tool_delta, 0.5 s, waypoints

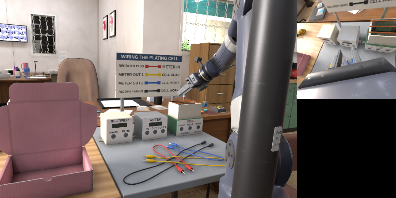R 158 139 971, -59 65 48, 65 2 76, 31. Base. Camera 396, 1 18 98, 100 -3 0

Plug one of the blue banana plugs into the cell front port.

R410502577
